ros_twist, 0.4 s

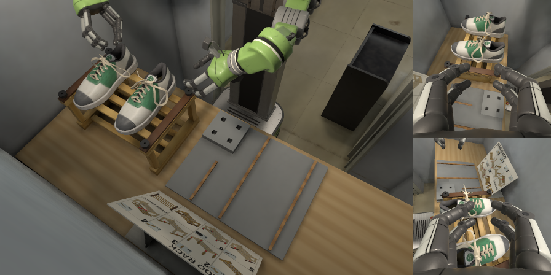R 564 -191 421, 34 69 -64, 94 -21 26, 29, tips 19 -21 147, 18 24 146, -18 24 147, -18 -21 147. L 528 90 391, 12 -73 -67, -99 -16 0, 43, tips 18 29 147, 18 -29 146, -18 -29 147, -18 29 146. Base. Camera 957 436 1024, -39 -30 -87, -55 84 -4

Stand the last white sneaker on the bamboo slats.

right_twist: {linear: {x: 0.000, y: 0.001, z: 0.017}, angular: {x: 0.00, y: 0.00, z: 0.00}}
right_gripper: {position: 0.030}
right_thumb: {thumb_x: 0.000, thumb_y: 0.000, thumb_z: 0.000}
right_index: {index_x: 0.000, index_y: 0.000, index_z: 0.000}
right_middle: {middle_x: 0.000, middle_y: 0.000, middle_z: 0.000}
right_ring: {ring_x: 0.000, ring_y: 0.000, ring_z: 0.000}
left_twist: {linear: {x: 0.000, y: 0.001, z: 0.016}, angular: {x: 0.00, y: 0.00, z: 0.00}}
left_gripper: {position: 0.043}
left_thumb: {thumb_x: 0.000, thumb_y: 0.000, thumb_z: 0.000}
left_index: {index_x: 0.000, index_y: 0.000, index_z: 0.000}
left_middle: {middle_x: 0.000, middle_y: 0.000, middle_z: 0.000}
left_ring: {ring_x: 0.000, ring_y: 0.000, ring_z: 0.000}
cmd_vel: {linear: {x: 0.000, y: 0.000}, angular: {z: 0.000}}
